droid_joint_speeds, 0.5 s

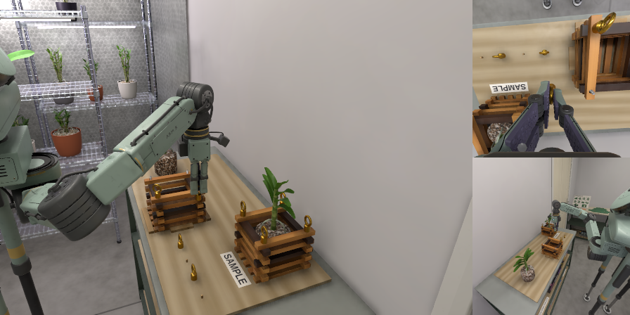R joints 76 109 -63 102 116 -111 -139, 625 -147 1006, 0 0 -100, 8 100 0, 5. Torso joints 557. Base. Camera 396 -921 1454, 37 84 -41, 92 -39 2

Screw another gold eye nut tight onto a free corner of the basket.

[-0.39, 0.07, 0.02, -0.10, 0.03, -0.05, -0.38, 1.00, 0.000, 0.000, 0.000, 0.000]
